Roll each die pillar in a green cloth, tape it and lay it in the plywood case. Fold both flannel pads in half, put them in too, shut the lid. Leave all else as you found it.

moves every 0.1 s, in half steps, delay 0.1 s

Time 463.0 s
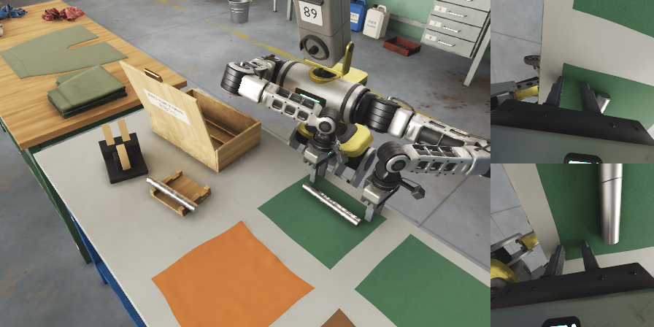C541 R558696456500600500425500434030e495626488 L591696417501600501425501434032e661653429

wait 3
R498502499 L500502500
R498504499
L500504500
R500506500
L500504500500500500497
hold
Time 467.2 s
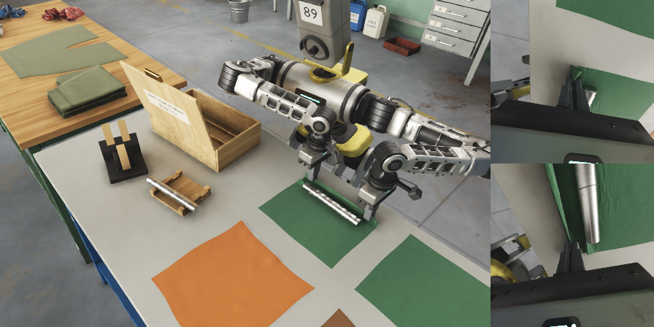C541 R553692452500600500425500434002e493626489 L587692413500600500425500434006e657650425

R487484489 L487484489
R486484488 L486486488
R485486486 L485486486
R485490486 L485490486
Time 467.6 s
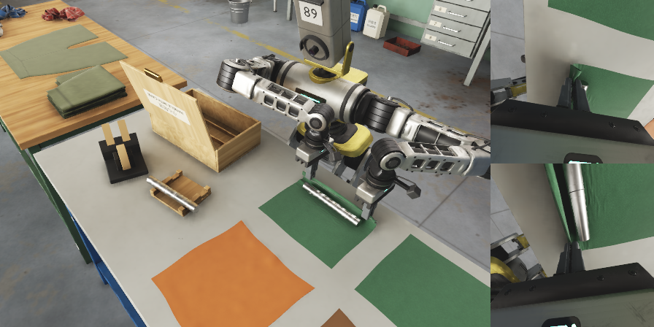C541 R550688449500600500425500434002e492625490 L584688410500600500425500434006e654648422

R485494486 L485492486
R483498485 L483496485
R481500484 L481500484
R481502484 L481502484
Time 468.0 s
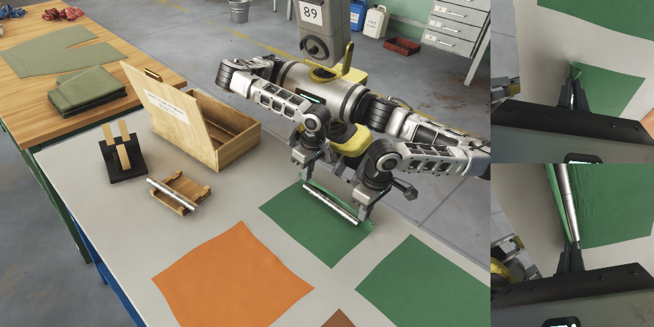C541 R547687446500600500425500434002e491625490 L580687407500600500425500434006e650646419

R483502485 L483502485
R486502488 L487502487
R489502490 L489502490
hold
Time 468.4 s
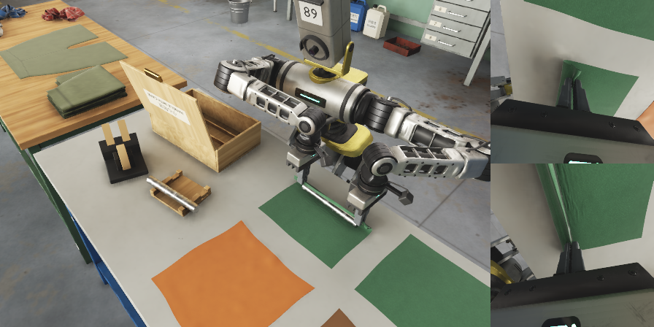C541 R543687443500600500424500434002e490626490 L577687404500600500425500434006e647644417

hold
R500500500
hold
hold
R497500496 L497502496
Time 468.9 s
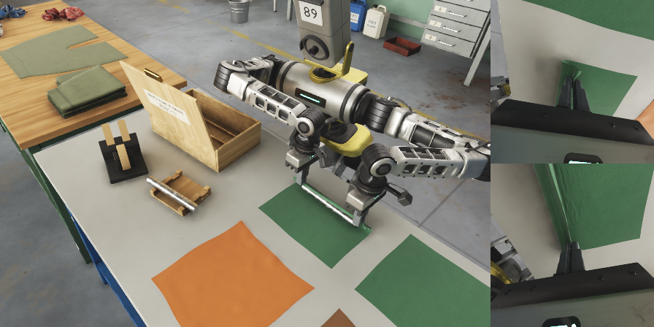C541 R543688443500600500425500434002e490626490 L576687404500600500425500434006e646644416

R494500495 L495502493
R489502490 L489502490
R487504489 L486504488
R486506488 L486506488
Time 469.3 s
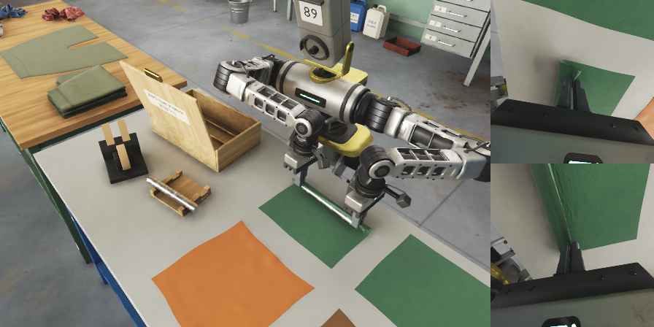C541 R541688441500600500425500434002e490627490 L575688402500600500425500434006e645644416

R487506489 L487506489
R487508489 L487508489
R489510490499498502500 L489512490
R493510492 L493512492
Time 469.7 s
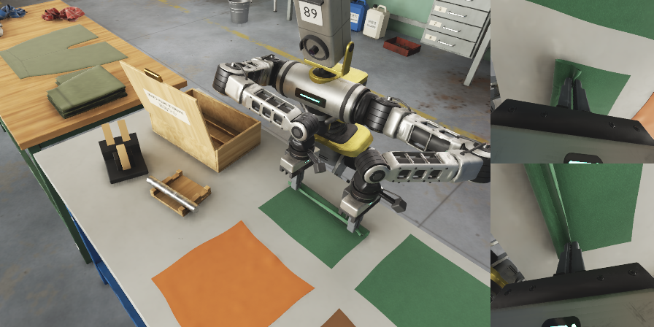C541 R538689439500600500425500434002e489628490 L572689400500600500425500434006e642643414

R496508496500500500500 L496508496
R497506496 L497504496
hold
L500500500
